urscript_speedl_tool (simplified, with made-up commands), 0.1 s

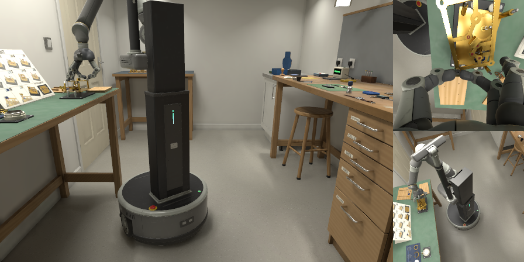R -665 151 1567, -1 100 0, -100 -1 -6, 8, tips 0 -18 158, 30 99 174, 0 13 160, -30 100 174. Base. Camera 1130, 0 30 96, 100 0 0

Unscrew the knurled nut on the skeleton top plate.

speedl(in_tool([0.000, 0.000, 0.000, 0.00, 0.00, 0.00]), a=5)
rq_move(255)
set_thumb([0.000, 0.000, 0.000])
set_index([0.000, 0.000, 0.000])
set_middle([0.000, 0.000, 0.000])
set_ring([0.000, 0.000, 0.000])
set_base([0.000, 0.000, 0.00])
